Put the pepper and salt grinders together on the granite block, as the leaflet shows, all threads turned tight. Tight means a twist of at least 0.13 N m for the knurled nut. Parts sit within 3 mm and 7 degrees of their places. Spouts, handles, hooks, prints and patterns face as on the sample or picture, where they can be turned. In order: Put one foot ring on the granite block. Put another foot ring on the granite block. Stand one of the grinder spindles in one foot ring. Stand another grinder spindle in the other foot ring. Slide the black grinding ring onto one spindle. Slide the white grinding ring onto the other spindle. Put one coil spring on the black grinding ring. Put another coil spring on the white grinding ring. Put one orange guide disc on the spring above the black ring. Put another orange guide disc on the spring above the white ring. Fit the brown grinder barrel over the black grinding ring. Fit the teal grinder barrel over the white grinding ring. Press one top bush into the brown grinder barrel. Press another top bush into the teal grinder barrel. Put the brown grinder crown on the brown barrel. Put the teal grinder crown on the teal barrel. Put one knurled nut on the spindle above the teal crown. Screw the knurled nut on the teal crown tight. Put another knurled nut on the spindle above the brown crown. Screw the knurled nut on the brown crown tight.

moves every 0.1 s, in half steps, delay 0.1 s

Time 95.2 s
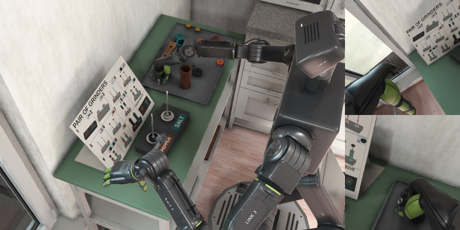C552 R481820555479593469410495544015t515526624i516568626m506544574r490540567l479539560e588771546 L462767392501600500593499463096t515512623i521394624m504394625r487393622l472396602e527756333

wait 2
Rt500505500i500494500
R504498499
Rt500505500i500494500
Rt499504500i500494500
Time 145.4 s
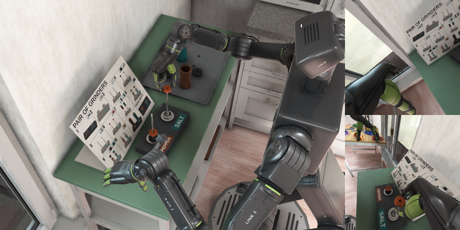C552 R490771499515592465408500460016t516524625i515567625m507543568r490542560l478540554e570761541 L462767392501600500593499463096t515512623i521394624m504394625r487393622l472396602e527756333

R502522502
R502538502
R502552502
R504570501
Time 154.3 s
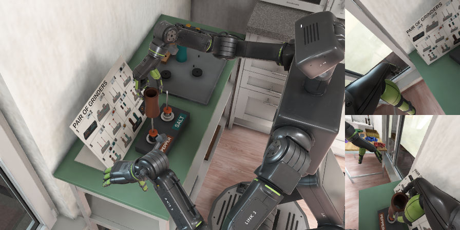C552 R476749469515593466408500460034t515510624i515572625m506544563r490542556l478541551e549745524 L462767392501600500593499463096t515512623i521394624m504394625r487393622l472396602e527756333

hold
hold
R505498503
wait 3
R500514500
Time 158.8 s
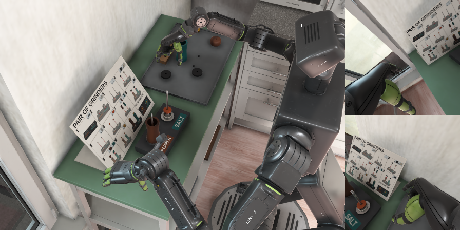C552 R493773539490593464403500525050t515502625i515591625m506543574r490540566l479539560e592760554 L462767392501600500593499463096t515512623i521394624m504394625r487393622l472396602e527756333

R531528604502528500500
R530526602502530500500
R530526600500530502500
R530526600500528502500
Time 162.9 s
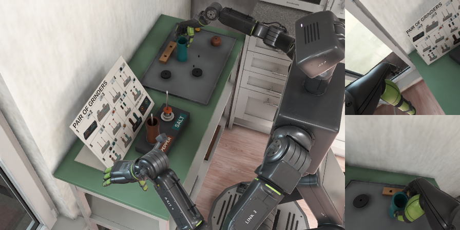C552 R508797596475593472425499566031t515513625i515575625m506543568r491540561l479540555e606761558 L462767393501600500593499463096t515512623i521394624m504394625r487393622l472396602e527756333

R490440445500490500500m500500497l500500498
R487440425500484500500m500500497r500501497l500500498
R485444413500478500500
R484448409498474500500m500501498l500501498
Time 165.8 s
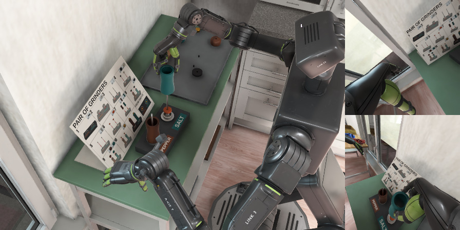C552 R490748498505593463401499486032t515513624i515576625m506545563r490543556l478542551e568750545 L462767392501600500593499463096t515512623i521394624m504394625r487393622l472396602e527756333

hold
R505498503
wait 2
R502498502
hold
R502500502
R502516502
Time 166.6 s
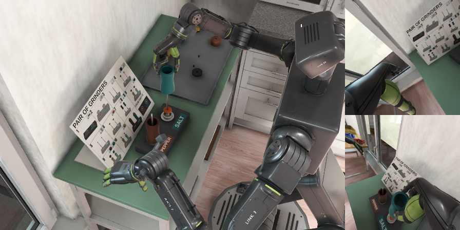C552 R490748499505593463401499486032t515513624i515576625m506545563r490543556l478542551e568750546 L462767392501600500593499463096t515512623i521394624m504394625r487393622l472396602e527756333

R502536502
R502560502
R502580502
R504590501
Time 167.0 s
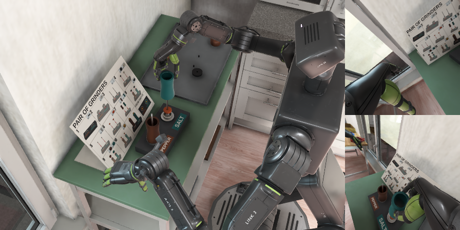C552 R490759499505593463401499486032t515513624i515576625m506545563r490543556l478542551e571755545 L462767392501600500593499463096t515512623i521394624m504394625r487393622l472396602e527756333

R504592501
R504588501
R502582502
R502564502
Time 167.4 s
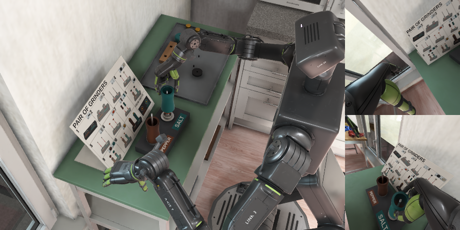C552 R490779499505593463401499486032t515513624i515576625m506545563r490543556l478542551e577765544 L462767392501600500593499463096t515512623i521394624m504394625r487393622l472396602e527756333

R502544502
R502530502
R502522500
hold
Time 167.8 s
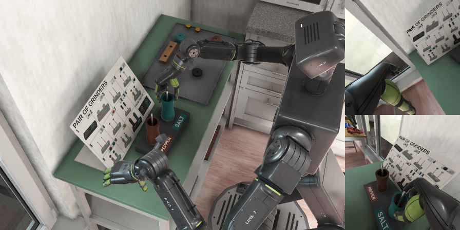C552 R490789499505593463401499486032t514513624i515576625m506545563r490543556l478542551e581769543 L462767392501600500593499463096t515512623i521394624m504394625r487393622l472396602e527756333

R502500502
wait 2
Rt501513499i501486498
R502496502t500505500i500495500
Rt500499500i500501500
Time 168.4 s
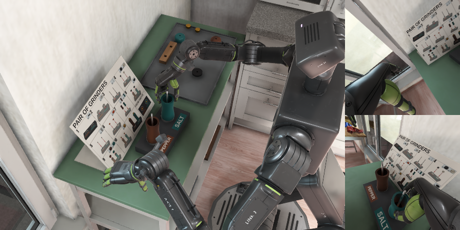C552 R490790499505593463401499486032t514513624i515576626m506545563r490543556l478542551e581770543 L462767392501600500593499463096t515512623i521394624m504394625r487393622l472396602e527756333

Rt500497500i500503500
Rt500495500i500505500
R502494502t501490500i501512500m500499505r500498504l501498503
R503482508t501494500i501510500m500500506r500499503l500499503
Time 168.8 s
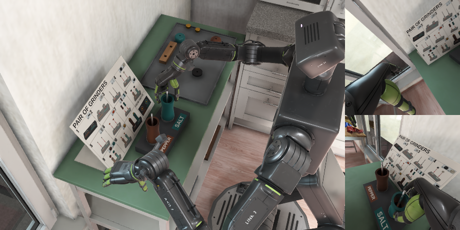C552 R490790499505593463401499486039t514508625i514581626m506544563r490543556l478542551e581770543 L462767392501600500593499463096t515512623i521394624m504394625r487393622l472396602e527756333

R503472518500502502500t500498500i500505500m500500506r500498506l500498505
R501484551500510502500m500500506r500499504l500499503
R501506583500520500500t500501500m500499505r500500504
R501528599500530498500t500501500r500500502l501500502
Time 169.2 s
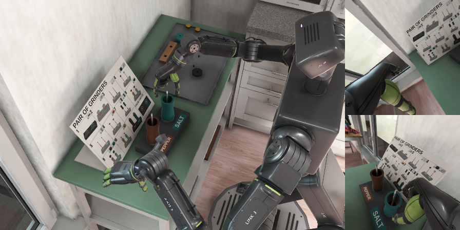C552 R490787507502593463400499491047t515504625i515588626m507544572r490541562l478540556e582768545 L462767392501600500593499463096t515512623i521394624m504394625r487393622l472396602e527756333

R502538603500534500500r500500502
R502544603500536500500r500500502
R502544601500538500500r500500502l500500502
R500542602500538500500r500499501
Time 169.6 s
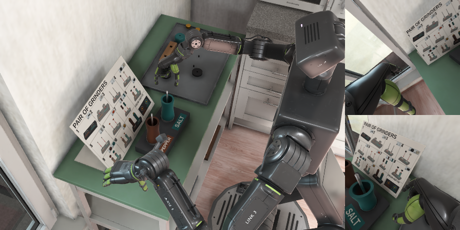C552 R490796530493593463402500517046t515505625i515588626m506543574r490541565l479539558e590769548 L462767392501600500593499463096t515512623i521394624m504394625r487393622l472396602e527756333

R502544601502536500500r500499501
R502544603502536502500
R501542599500536502500
R501540587500528500500
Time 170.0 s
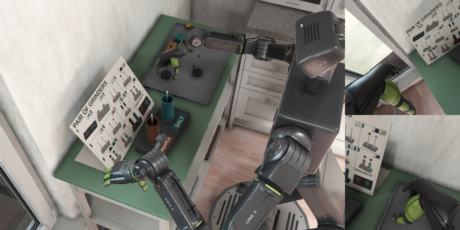C552 R489806552483593466410499544046t515505625i515588626m506543574r490540566l478539560e595770549 L462767392501600500593499463096t515512623i521394624m504394625r487393622l472396602e527756333

R502540569502520500500
R502532544502512500500
R502524522
R501512508
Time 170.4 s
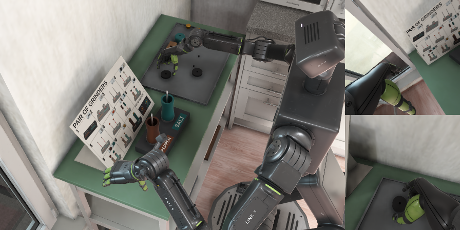C552 R489814566479593469417500555046t515505625i515588626m506543574r490540566l478539560e594771548 L462767392501600500593499463096t515512623i521394624m504394625r487393622l472396602e527756333

R500506502
hold
R502498500
hold
hold
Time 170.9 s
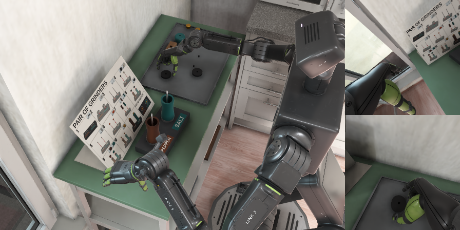C552 R489816566479593469417500555046t515505625i515588626m506543574r490540566l478539560e593771548 L462767392501600500593499463096t515512623i521394624m504394625r487393622l472396602e527756333

hold
hold
hold
R500498498
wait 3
R502506500t500504500i500498500
R502514500
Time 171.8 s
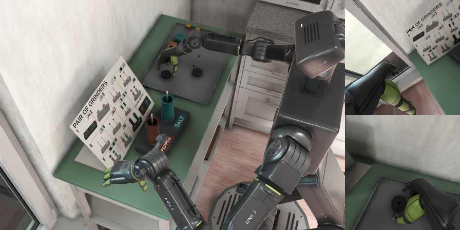C552 R489816566479593469417500555046t515505625i515588626m506543574r490540566l478539560e593771548 L462767392501600500593499463096t515512623i521394624m504394625r487393622l472396602e527756333

R504518497t500504500
R504516499t500503500i500498500
Rt500503500
R502500500t500503500i500498500
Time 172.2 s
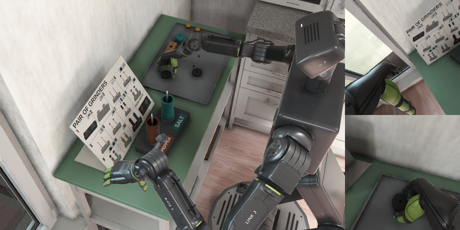C552 R489819566479593469416500555040t515509625i515586626m506543574r490540566l478539560e593772547 L462767392501600500593499463096t515512623i521394624m504394625r487393622l472396602e527756333

Rt500503500i500498500
Rt500503500i500498500
Rt500503500i500498500
Rt500503500i500497500
Rt500503500
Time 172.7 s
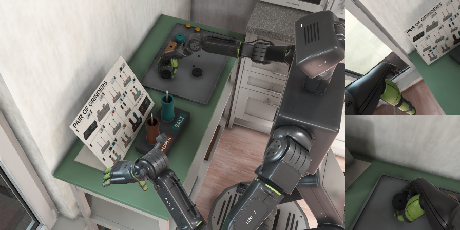C552 R489820566479593469417500555034t515514625i515583626m506543574r490540566l478539560e593772547 L462767392501600500593499463096t515512623i521394624m504394625r487393622l472396602e527756333

Rt500503500i500496500
Rt500504500i500495500
Ri500494500
R502496500t501500500i500497500
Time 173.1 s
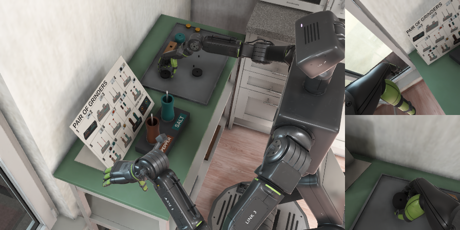C552 R489820566479593469417500555029t515517625i515579626m506543574r490540566l478539560e593772547 L462767392501600500593499463096t515512623i521394624m504394625r487393622l472396602e527756333

R502482498t501505499i501494499r500500499l501500499
R501462492t501510498i501490498m500500497r500500497l501500497
R497444474500496502500t500513498i501489498e504484513
R494436452500490500500m500500497r500500497l500500497
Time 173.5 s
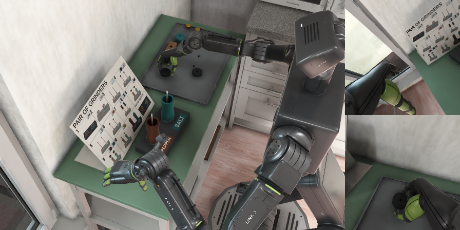C552 R489814565479593469416499555027t515518624i515577625m506543572r490540564l479539558e594772547 L462767392501600500593499463096t515512623i521394624m504394625r487393622l472396602e527756333

R492434434500484500500i501488498m500500497r500500497
R490434422500478500500t501512498m500500497r500500497l501500498
R490436419500472500500m500500497r500500497l501501498
R489438417498470500500
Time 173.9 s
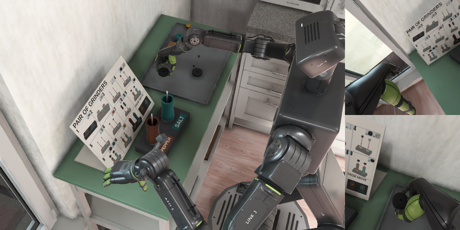C552 R486800550483593467410499543027t514518624i515576625m507543568r490540561l479540555e593769549 L462767392501600500593499463096t515512623i521394624m504394625r487393622l472396602e527756333

R489438417498472500500m500500497r500501497l500500498
R489438417500472500500
R491438416500472498500m500500497l500501498
R491438416498472498500
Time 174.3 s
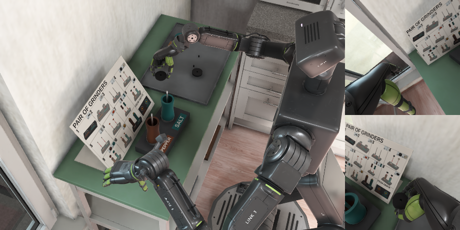C552 R484787531491593464403499522027t514518624i515576625m507543565r491541558l479540552e586766548 L462767392501600500593499463096t515512623i521394624m504394625r487393622l472396602e527756333

R489438415498470500500m500501499r499501499l500501499
R489438417500470500500
R491438416500472500500
R491438416498472500500m500501499r500502499
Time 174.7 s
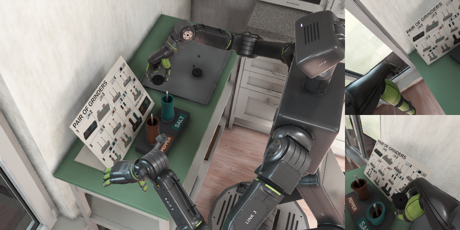C552 R481774512500593463400500500027t514518624i515576625m507544563r490541557l478541551e576762545 L462767392501600500593499463096t515512623i521394624m504394625r487393622l472396602e527756333

R491440416498472500500
R489444415500472500500
R489450413500472500500
R488458411498474500500
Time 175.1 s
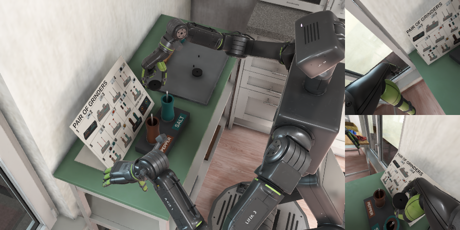C552 R479761493508593464402500479028t514518624i515576625m507545563r490543556l478541551e563755538 L462767392501600500593499463096t515512623i521394624m504394625r487393622l472396602e527756333

R491476414498478500500
R492492422500482502500
R493514440500486502500
R495532458498492500500
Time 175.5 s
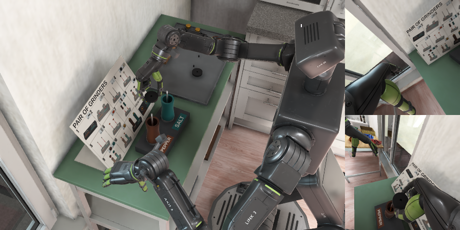C552 R477758474514593465407500463028t514518624i515576625m507545563r490543556l478541551e554751528 L462767392501600500593499463096t515512623i521394624m504394625r487393622l472396602e527756333

R498542478498496500500
R503540491
R504530499
R502518502
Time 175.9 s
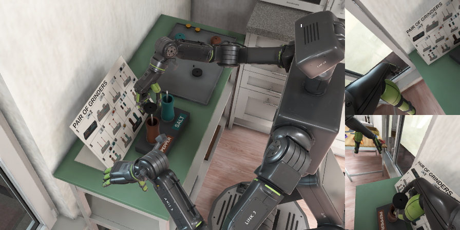C552 R476767470515593465408500460028t514518624i515576625m507545563r490543556l478541551e553755524 L462767392501600500593499463096t515512623i521394624m504394625r487393622l472396602e527756333

R502510502
hold
R502500502
hold
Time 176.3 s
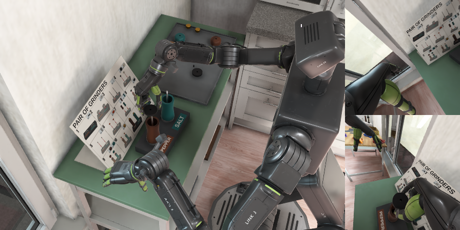C552 R476769470514593465408499460028t514518624i515576625m506545563r490543556l478541551e554757524 L462767392501600500593499463096t515512623i521394624m504394625r487393622l472396602e527756333

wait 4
R504496501
hold
hold
hold
R507508503
R509520503e505506507
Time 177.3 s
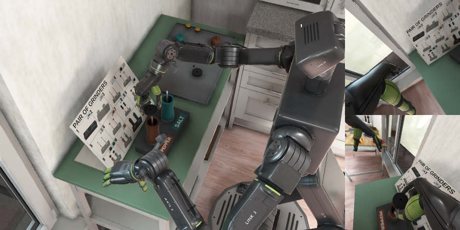C552 R476769470514593465408499460028t514518624i515576625m507545563r490543556l478541551e554757524 L462767392501600500593499463096t515512623i521394624m504394625r487393622l472396602e527756333

R507530503
R505536503500500500500
R505546503
R502552502
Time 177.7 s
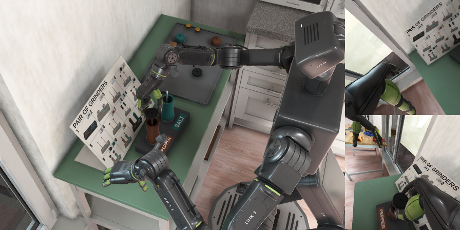C552 R477776470515593465408500460028t514518624i515576625m507545563r490543556l478541551e556760526 L462767392501600500593499463096t515512623i521394624m504394625r487393622l472396602e527756333

R502542502
R504526499
R504510499
R502502502
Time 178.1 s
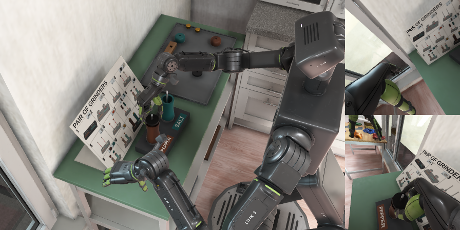C552 R477785470515593465408500460028t515518624i515576625m506545563r490543556l478541551e558764525 L462767392501600500593499463096t515512623i521394624m504394625r487393622l472396602e527756333

hold
hold
Rt501509499i501491499
R502494502t500503500i500497500
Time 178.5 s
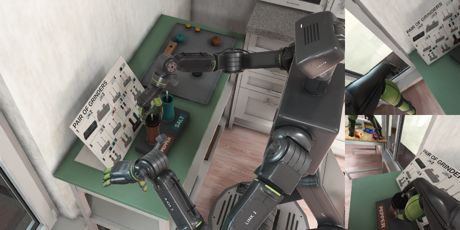C552 R477785470515593465408500460028t515518624i515577625m507545563r490543556l478541551e559764525 L462767392501600500593499463096t515512623i521394624m504394625r487393622l472396602e527756333

R502486500t500499500i500501500
R502480500t500497500i500503500
R502478500t500496500i500504500
R500478500
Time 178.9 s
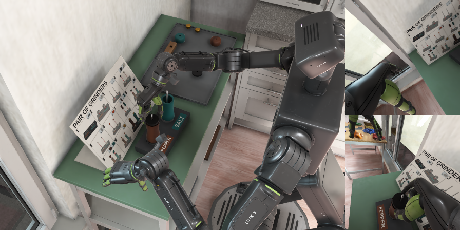C552 R476784470515593465408500460031t515516624i515579625m507545563r490543556l478541551e558763525 L462767392501600500593499463096t515512623i521394624m504394625r487393622l472396602e527756333

R502486500t500497500m500499504r500498503l500500502
Rm500499506r500497504l500499503
Rm500500506r500500505l501498506
R502498502m500500506r500500503
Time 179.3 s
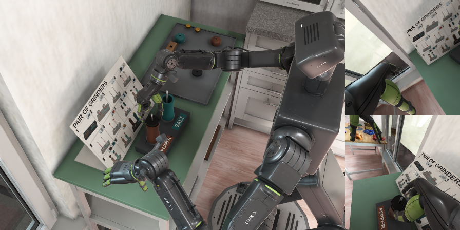C552 R476781470515593465408500460035t515512624i514581626m507544566r490541559l478541553e557762525 L462767392501600500593499463096t515512623i521394624m504394625r487393622l472396602e527756333

Rt500506500i500494500m500500506r500499506l500499505
Rt500512500i500488500
Rt500512500i500488500
Rt500511500i500494500
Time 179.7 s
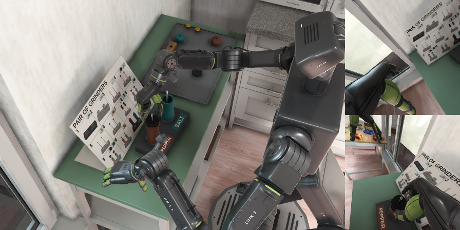C552 R476781470515593465408500460027t515518624i514575626m507544574r490540565l478539559e557762525 L462767392501600500593499463096t515512623i521394624m504394625r487393622l472396602e527756333

Rt500503500i500494500
Rt500503500
Rt501502499i501495499
Rt501508498i502491498m500500498r500501498l501500498
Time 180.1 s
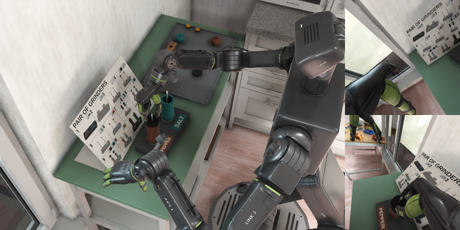C552 R476781470515593465408500460014t515526625i515567626m507544574r490540566l478539560e557762525 L462767392501600500593499463096t515512623i521394624m504394625r487393622l472396602e527756333

Rt500501500i500500499m499500500r500501500l501500500
R502500502i499503501m500500501r500500501
R502502502l500500501
hold
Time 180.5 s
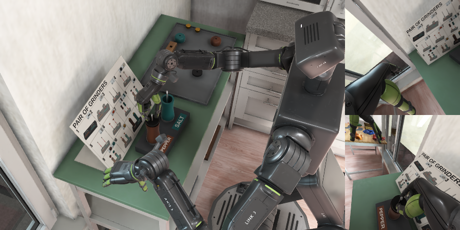C552 R476781470515593465408500460009t515530624i515564625m506544574r490540566l479539559e557762525 L462767392501600500593499463096t515512623i521394624m504394625r487393622l472396602e527756333

R504502499
R504504499
R502506502
R502510502
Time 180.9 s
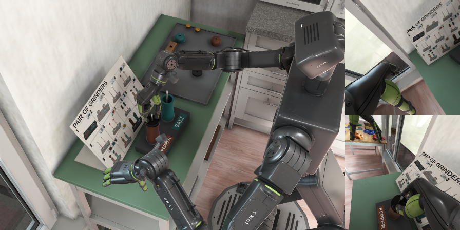C552 R476782470515593465408500460011t515529624i515566626m507544574r490540566l479539560e557763525 L462767392501600500593499463096t515512623i521394624m504394625r487393622l472396602e527756333

R504514501
R504516501
R504520501
R504522501i500500499
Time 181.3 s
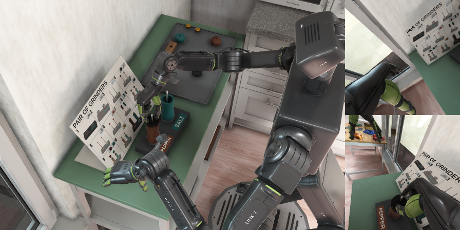C552 R476783470514593465408499460011t516528624i515565626m507544574r490540566l479539560e558763525 L462767392501600500593499463096t515512623i521394624m504394625r487393622l472396602e527756333

hold
hold
hold
R504504499t498502500i500499500r500500499
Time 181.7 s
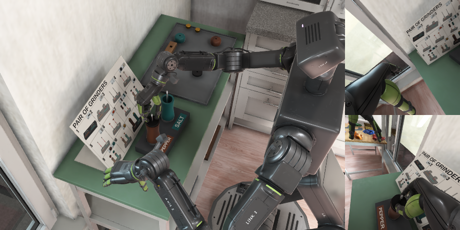C552 R476783470514593465408499460011t517529624i515565625m507544574r490540566l479539560e558763524 L462767392501600500593499463096t515512623i521394624m504394625r487393622l472396602e527756334

R504488499t498501500
R504472499t498499500i499501500
R504456499t499497501i499503501r500500501
R504444501
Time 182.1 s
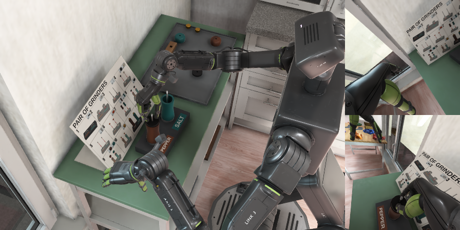C552 R476781470515593466408500460010t515529624i515565625m507544574r490540566l479539560e557762525 L461767392501600500593499463096t515512623i521394624m504394625r487393622l472396602e527756333

R504436501t500498500
R502446500
R502460500
R502478502
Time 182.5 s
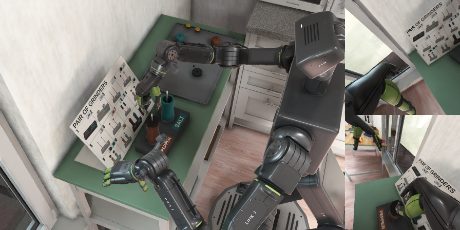C552 R476769470514593465408499460014t515527624i515567626m507544574r490540567l479539560e554757525 L462767392501600500593499463096t515512623i521394624m504394625r487393622l472396602e527756333

hold
hold
B500499501
B500491507
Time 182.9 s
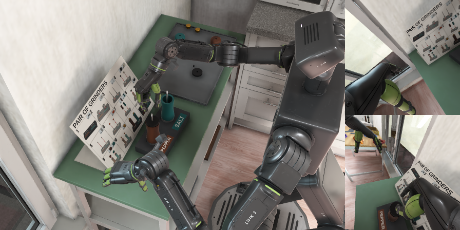C552 R476766470515593465408500460014t515526624i515567626m507544574r490540567l479539560e554755525 L462767392501600500593499463096t515512623i521394624m504394625r487393622l472396602e527756333

B500476517
B500461527
B500452533
B500450533
